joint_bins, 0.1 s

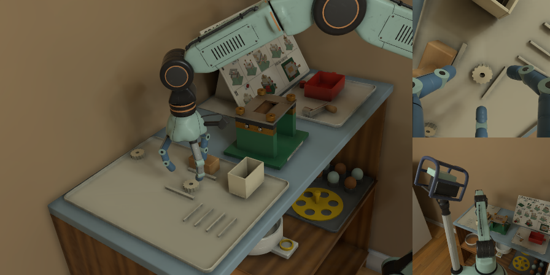R joints -13 50 58 -2 65 -55, 621 142 70, -1 0 -100, 38 93 -1, 79, tips 0 -48 147, 41 24 147, -41 24 147. Torso joints 279. Base. Camera 303 1030 713, 25 -82 -52, -97 -24 -9

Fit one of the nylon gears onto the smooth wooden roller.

128 130 125 127 129 124 143 128 128 128 128 128 128 128 128 128 128 128 128 128
